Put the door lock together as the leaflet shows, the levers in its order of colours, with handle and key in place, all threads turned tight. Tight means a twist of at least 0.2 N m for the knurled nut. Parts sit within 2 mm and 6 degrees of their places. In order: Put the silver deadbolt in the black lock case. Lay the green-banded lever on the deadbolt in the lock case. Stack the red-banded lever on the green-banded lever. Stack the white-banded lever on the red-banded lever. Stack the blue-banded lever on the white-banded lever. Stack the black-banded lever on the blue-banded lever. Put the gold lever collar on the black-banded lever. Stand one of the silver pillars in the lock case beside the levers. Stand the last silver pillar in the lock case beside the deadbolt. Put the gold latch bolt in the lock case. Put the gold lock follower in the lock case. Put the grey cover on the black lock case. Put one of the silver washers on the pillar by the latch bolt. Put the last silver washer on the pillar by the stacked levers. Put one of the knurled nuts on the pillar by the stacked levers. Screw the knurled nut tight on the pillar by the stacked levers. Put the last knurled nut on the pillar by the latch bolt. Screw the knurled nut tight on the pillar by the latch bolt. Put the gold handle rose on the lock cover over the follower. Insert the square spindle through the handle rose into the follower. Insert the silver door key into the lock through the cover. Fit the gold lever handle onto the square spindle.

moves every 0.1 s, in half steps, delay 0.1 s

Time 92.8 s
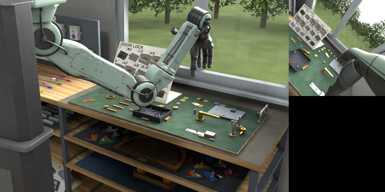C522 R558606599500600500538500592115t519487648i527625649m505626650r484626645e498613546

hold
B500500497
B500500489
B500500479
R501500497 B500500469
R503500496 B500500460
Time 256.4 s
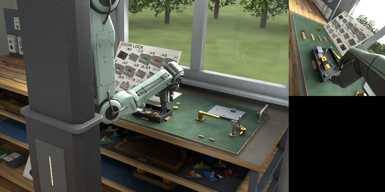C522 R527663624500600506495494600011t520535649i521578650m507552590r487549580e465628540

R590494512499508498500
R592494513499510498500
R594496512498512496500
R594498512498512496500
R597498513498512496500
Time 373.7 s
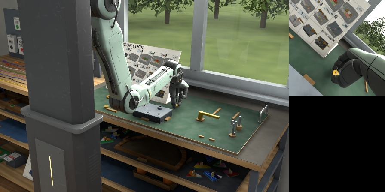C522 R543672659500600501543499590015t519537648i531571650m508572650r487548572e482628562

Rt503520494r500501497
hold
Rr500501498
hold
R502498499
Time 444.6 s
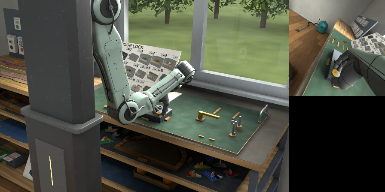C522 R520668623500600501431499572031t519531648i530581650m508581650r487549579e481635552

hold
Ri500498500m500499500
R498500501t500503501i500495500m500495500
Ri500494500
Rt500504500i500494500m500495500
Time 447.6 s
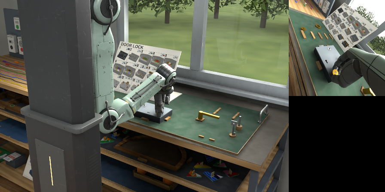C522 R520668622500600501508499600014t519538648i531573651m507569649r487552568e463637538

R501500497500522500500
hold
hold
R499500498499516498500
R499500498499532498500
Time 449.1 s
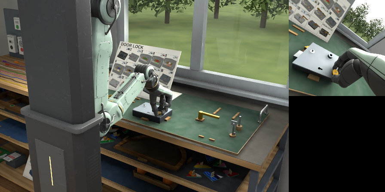C522 R520668622501600501570499571014t519538648i530573651m507570649r487552568e456637528

R498498501498530501500
R498498501500536500500
R497498499500536500500
R498498501500536500500
R498500501500536500500
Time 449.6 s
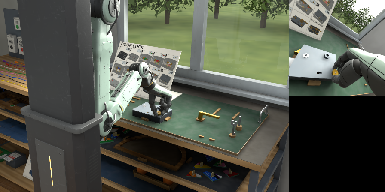C522 R519668622500600501587499549014t518538648i530573651m507570649r487552568e458637529

R496498502498538501500
R496498502498534501500
R498498501500520500500
R498498501500508500500
Rt507525492i498483494
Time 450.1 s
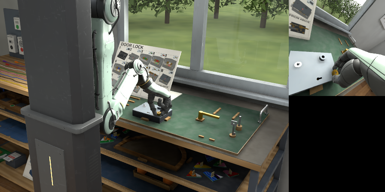C522 R519668622501600501597499524014t517538648i530573651m507570649r487552568e461637533

hold
R499498503498502501500
R497498504498514501500
R496498502500528500500
R496498502500536500500
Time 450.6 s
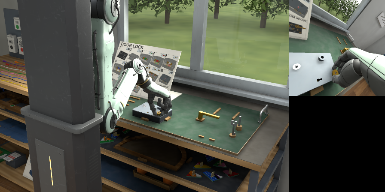C522 R519668622501600500599499516014t517538648i532572650m507570649r487552568e462637535

R497498504500534500500
R497498504500522500500t508525491
hold
hold
R500498504t507519494i497487495m500490496
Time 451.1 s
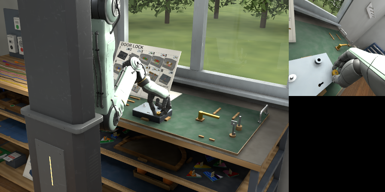C522 R519668622501600500600499496014t517538648i532572650m507571650r487552568e464637540

R504500507499498503500t502507499i499496499m500497499
R504500507499496503500t500499500i500501500m500501500
R500498504500494500500
R500500504500490500500i500502500m500501500
R499500503500482500500t501500500m500501500
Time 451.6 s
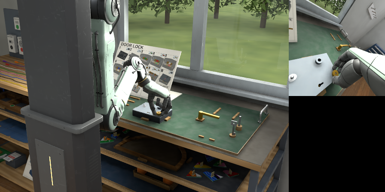C522 R520668623500600500600500498018t515535649i532572651m507572650r487552568e464637541

R501500502500460500500t501498500i500503500m500503500
R500500500500440500500t502495500i500508500m500508500r500499503
R500500500500432500500t504494500i499508500m500509500r500497507
R500500500502434499500t503496500i499505500m501506500r500497508
R500500500503440501500t502500500m501501500r500498508
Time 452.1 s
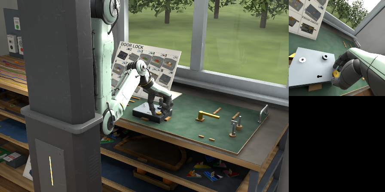C522 R520668623500600499589500545032t518530649i531581650m507581650r487549572e461637532

R501500497501442502500t500502500r500500505
R501500497500442500500r500500503
R500502500502442499500r500500502
R500500500503442501500t500501500
R502500499500440500500
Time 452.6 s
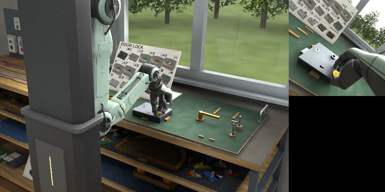C522 R520668623500600500551499586031t519531649i531581650m508581650r487548579e457637530

R500500500500438500500
R500500500500438500500
R500500500498434501500
R500500500498426501500
R503500501498418501500
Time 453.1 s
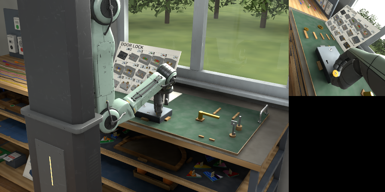C522 R519668623501600501492500600030t519531649i531581650m508581650r487548580e463637538

R502500499498410501500
R500500500499410503500
R500500500499440503500
R500500500498478501500
hold
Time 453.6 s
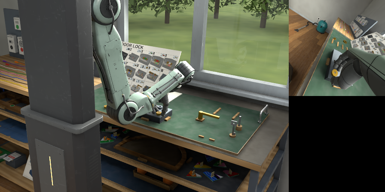C522 R520668623500600501432499573030t519531649i531581650m508581650r487548580e480635552

R497500499498500501500
R500500500t500501500i500497500m500498500
R500500500t500505500i500493500m500495500
Rm500495500
Rt500505500i500493500m500494500
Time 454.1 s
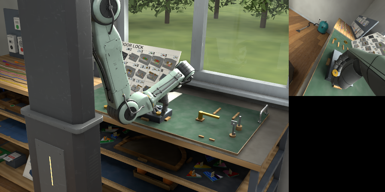C522 R520668623499600500431499572024t519534649i531577651m508577650r487548580e481635552

R499500498500502500500t500499500i500493500m500494500
R502500499500514500500i500493500m500494500
R505500497500528500500i500498499m500494500
R505500497500536500500t501505499i499494498m500498499
R503500496499538498500t502515496i498489496m499493496r500501498
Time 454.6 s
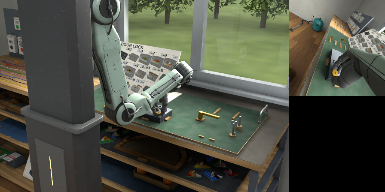C522 R520668623499600500442499581020t519533649i532573651m509572651r487548580e479635550

R503500496499536498500t503524493i497485495m499489494r500500496
R504500498500536500500t504527491i496483494m499485493
R502500499502538499500i496483494r500500496
R501500497501538497500t505524492m499487494r500500497
R501500497499538498500r500500497
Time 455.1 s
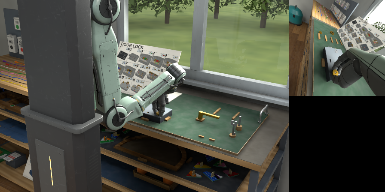C522 R520668622499600500470499595014t517537648i532570651m509571650r487548575e470637544

R502500499500538500500t508524492r500501497
R504498498502536499500
R501498497501536497500t510525492r500501497
R501500497499538498500
R501500497500536500500t511525492r500501497
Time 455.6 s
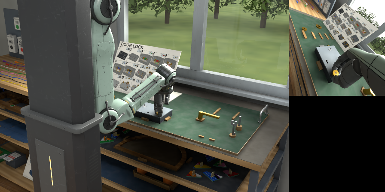C522 R520668622500600501503499600013t515538648i532569650m508571650r487550571e462637537

R502498499500524500500
hold
Rr500501499
hold
R502500499501504497500t512525491i496485494
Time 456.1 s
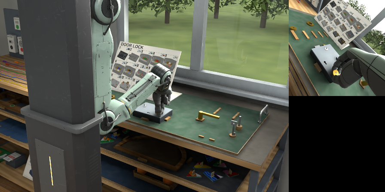C522 R520668622499600500521500598013t515538648i532569650m508571650r487551568e460637535

R501500497499516498500
R501498497500528500500
R501500497500536500500
R499500498500538500500
R499498498500538500500
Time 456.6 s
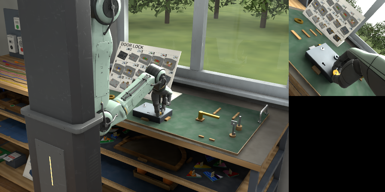C522 R519668622500600501541500591013t517538648i532569650m508572650r487551568e457637532

R499498498500538500500
R499500498499538498500
R499498498499536498500
R501498497500524500500
R502498499500510500500t512524492m499484493
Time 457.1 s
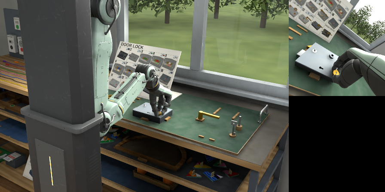C522 R519668622500600501566499575013t517539648i532568650m508573650r487551568e456637528

hold
hold
R503500501t507514496i497492497m499491496
R503500505t501501500i500499500m500499500
R503500505500498500500t500500499i500501500m500501500
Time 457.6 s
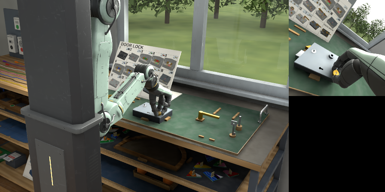C522 R519668622500600501569499572014t516537648i532568650m508573650r487551568e456637528

R504500503500496500500t501500500
R503500501500492500500i500502500m500501500
R500500500500484500500t501501500i500502500m500502500
R500500500500466500500t501498500i500505500m500505500
R500500500500450500500t503493500i499512500m500507500r500498505
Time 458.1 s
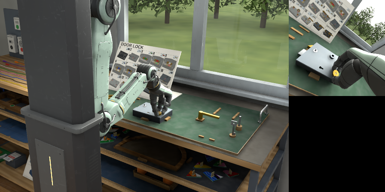C522 R519668623500600500561499580019t515535648i533571650m508575650r487551568e457637529

R500500500500444500500t504493500i499510500r500497508
R498500501500440500500t503496500r500497508
R500500500498436501500t501501500m500501499r500499507
R502500499499430503500t500503500i499500499
R503500501501426502500i499499500r500500503
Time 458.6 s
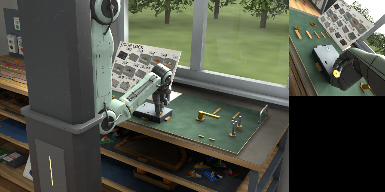C522 R519668623501600500508500600033t519529648i532581650m508581650r487548577e460637535

R503500501500446500500
R500500500498476501500r500500501
hold
hold
Rt500499500i500498499
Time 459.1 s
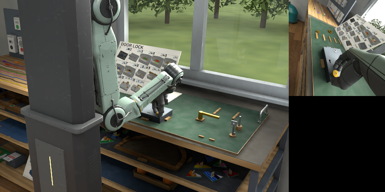C522 R519668623500600500475500597031t519531648i531580650m508581650r487548580e469637542

Rt500503500i500495499m500496500
Rt500504500i500495500
Rm500496500
Rt500500501i500496500m500495500
Rt500498500i500495500
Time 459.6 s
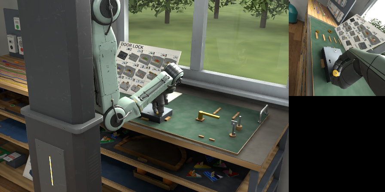C522 R519668623500600500476500597024t519534648i531575650m508577650r487548580e469637542

Ri500495500m500495500
Ri500496500m500495500
Ri500499500m500495500
Ri500501500m500498500
Rt501508499i499496499m499497499r500500499
Rt502518496i498491497m499493496r500500497
Rt502519495i498490497m499492496r500500496
Rt502519495i498489497m500491496
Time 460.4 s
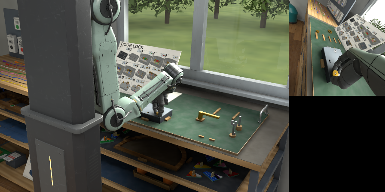C522 R519668623500600500476500597018t519534648i531570650m508570650r487548579e469637542

Rt502518495r500500496
R502500499500512500500
R504500495500526500500r500500497
R503500494500534500500i498489496r500501497
R504500495500538500500t503520494i498488495m499489495r500501497
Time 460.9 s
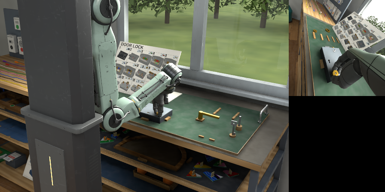C522 R519668623499600500485500599015t518536648i531570651m508570650r487548573e467637541

R503500496500538500500t505523493i497486495m499487494r500501497
R503500496499538498500t507524492i497486494m499485493r500501497
R503500496499538498500
R503500496499538498500t510524493r500502498
R502498495499538498500t512524492i496487495
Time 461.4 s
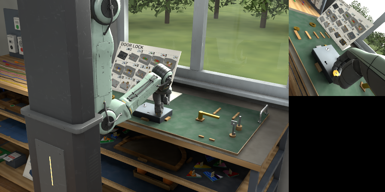C522 R519668622499600500519500598014t513537648i532568650m509572650r487550568e460637535

R502498495500538500500
R502500495502528499500
Rt515524492m497483492
hold
Ri496484494m498486494
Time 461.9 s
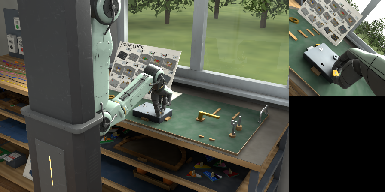C522 R520668622500600501543499590014t513537647i532569650m509570650r487552567e456637531

R500498500t514524492m500489494
hold
hold
R499500498498514501500t515525492i496483493m499490495
R497500499498528501500
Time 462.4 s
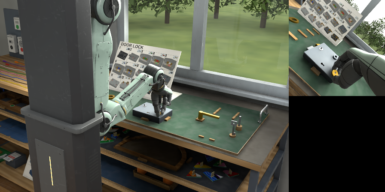C522 R520668622500600501543499590013t515537648i532570651m508568649r487552567e456637531

R497500499499536498500
R499500498499538498500
R501498497500538500500
R501500497500538500500
R499500498500538500500t508524492
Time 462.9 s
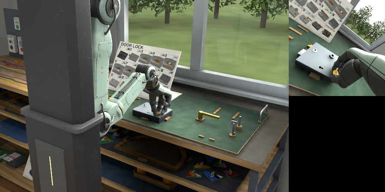C522 R519668622500600501568500573013t521537648i532569650m507570649r487552567e456637528

R499498498500538500500
R501498497500528500500
hold
hold
R501500497498518501500t512525491m500485493
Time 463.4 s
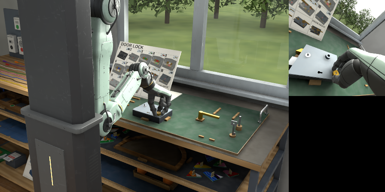C522 R519668622500600501584499554014t518537648i532568650m507572650r487552567e458637528

R501500497498534501500
R501500497498538501500
R501498493498536501500t501521493i496488495m500483493
R501498493500524500500
Rt495515495i497489495m500480491
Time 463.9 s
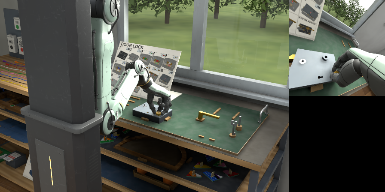C522 R519668623500600501594499534009t528541647i531564649m507573650r487552567e461637533

Rt493513495i498490496
hold
Rt494510497i498493497m498485494
R500500491t498504499i499498499m499495498
R503500492498500501500t501500500i500501500m499500500
